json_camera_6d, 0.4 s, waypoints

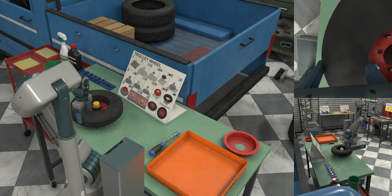R -334 101 1556, -2 82 58, 43 -51 74, 72. Base. Camera 1939, 1 -82 -57
{"arm": {"position": [-0.334, 0.101, 1.556], "rotation": [-0.902, -0.265, 0.342, 0.432, -0.514, 0.741], "gripper": 0.072}, "base": [0.000, 0.000, 0.000]}

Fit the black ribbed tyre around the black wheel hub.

{"arm": {"position": [-0.333, 0.111, 1.563], "rotation": [-0.901, -0.262, 0.345, 0.434, -0.539, 0.722], "gripper": 0.062}, "base": [0.000, 0.000, 0.000]}
